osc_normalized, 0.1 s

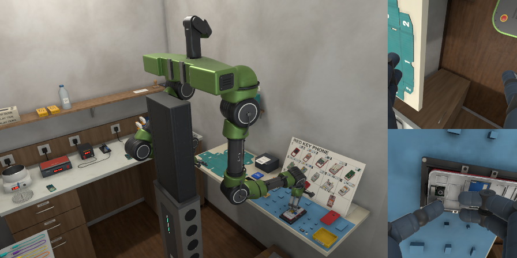R 444 -273 933, -8 -2 -100, -95 -29 9, 16, tips 0 -19 132, 12 15 130, -12 15 131. L 159 232 1010, 45 6 -89, -88 -13 -45, 126, tips 0 75 145, 12 -74 147, -12 -74 147. Base. Camera -588 -930 1931, 49 77 -41, 83 -56 -6

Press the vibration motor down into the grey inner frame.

[-0.039, -0.050, 0.004, 0.005, -0.018, -0.022, 0.78, 0.000, 0.000, 0.000, 0.000, 0.000, 0.000, 0.000, 0.000, 0.000, 0.003, 0.000, -0.001, 0.000, 0.000, 0.000, -1.00, 0.000, 0.000, 0.000, 0.000, 0.000, 0.000, 0.000, 0.000, 0.000, 0.000, 0.000, 0.000]
